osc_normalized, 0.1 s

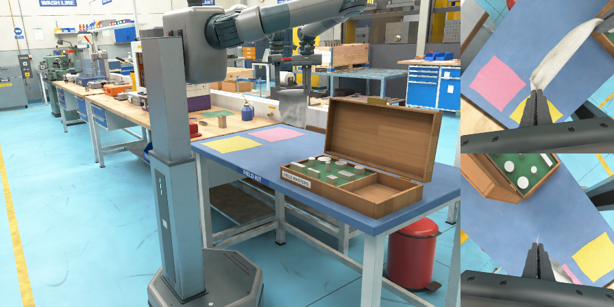R 489 -203 303, 0 0 -100, -65 76 0, 3. L 487 2 303, 0 -1 -100, -64 -77 0, 3. Base. Camera -724 -1501 566, 50 82 -30, 85 -53 -5

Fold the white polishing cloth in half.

[0.000, 0.000, 0.000, 0.000, 0.000, 0.000, 0.93, 0.000, 0.000, 0.000, 0.000, 0.000, 0.000, 0.98, 0.000, 0.000, 0.000]
